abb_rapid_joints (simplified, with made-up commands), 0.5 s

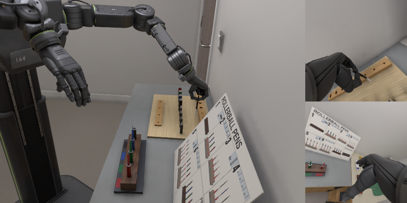R joints 124 46 -114 119 75 -69 76, 510 -147 349, 0 0 -100, 100 0 0, 81, tips 13 -10 103, 18 89 104, 3 90 105, -11 90 102, -24 88 86. L joints 89 56 -113 85 50 -58 87, 597 403 133, 0 0 -100, -78 -63 0, 0, tips 14 -30 90, 16 -45 92, 5 -38 52, -8 -35 47, -18 -35 43. Torso joints 802. Base. Camera 978 -480 616, -51 73 -46, 81 58 2
T_ROB_R: MoveAbsJ [123.9,46.4,-113.6,119.2,74.7,-68.8,76.2], v10, fine, tool0;
T_ROB_R: g_MoveTo 80.6;
T_ROB_R: Set_thumb [12.5,-10.4,103.3];
T_ROB_R: Set_index [17.7,89.0,104.3];
T_ROB_R: Set_middle [3.3,89.6,105.3];
T_ROB_R: Set_ring [-10.5,89.9,102.2];
T_ROB_R: Set_little [-23.7,87.8,85.8];
T_ROB_L: MoveAbsJ [89.1,56.4,-113.1,84.9,50.3,-57.6,87.4], v10, fine, tool0;
T_ROB_L: g_MoveTo 0.0;
T_ROB_L: Set_thumb [14.1,-30.5,90.1];
T_ROB_L: Set_index [15.7,-44.5,91.7];
T_ROB_L: Set_middle [5.4,-37.9,52.3];
T_ROB_L: Set_ring [-8.3,-35.0,47.3];
T_ROB_L: Set_little [-18.3,-34.9,43.1];
Set_torso [802.4];
Set_base [0.0,0.0,0.0];

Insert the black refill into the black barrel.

T_ROB_R: MoveAbsJ [124.0,46.4,-113.6,119.1,74.8,-68.8,76.1], v10, fine, tool0;
T_ROB_L: MoveAbsJ [93.3,58.9,-113.8,105.8,46.2,-62.0,87.1], v200, fine, tool0;
T_ROB_L: g_MoveTo 0.1;
T_ROB_L: Set_thumb [14.8,-37.3,87.1];
T_ROB_L: Set_index [16.8,-38.4,88.2];
T_ROB_L: Set_middle [5.4,-37.5,53.0];
T_ROB_L: Set_ring [-8.4,-35.1,47.0];
T_ROB_L: Set_little [-18.0,-34.8,43.3];
Set_torso [801.5];
Set_base [0.1,0.0,0.0];
